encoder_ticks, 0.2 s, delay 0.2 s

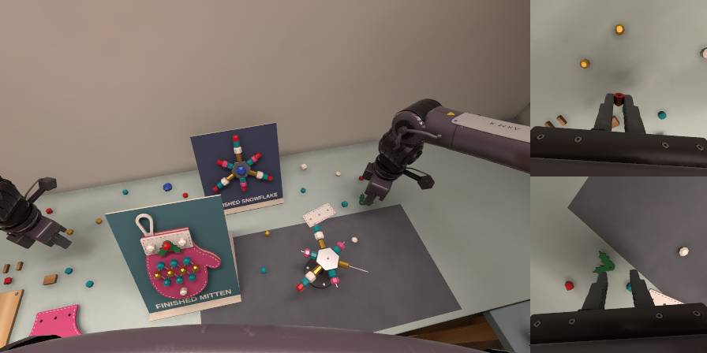R joints 83 45 -109 80 -65 -1 64, 521 -285 870, 0 0 -100, -88 47 0, 30. L joints 83 86 -111 90 -61 -1 -106, 362 525 872, 0 0 -100, -33 -94 0, 13. Torso joints 806. Base. Head 2 54. Camera 130 2 1507, 58 2 -82, 3 -100 0
2994,2559,809,2957,1305,2039,2776,30,2989,3032,780,3074,1356,2041,845,13,806,0,0,2048,2066,2667

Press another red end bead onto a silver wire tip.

2996,2565,809,2968,1305,2034,2780,30,2989,3037,780,3079,1357,2040,843,0,806,55,-44,2124,2066,2667
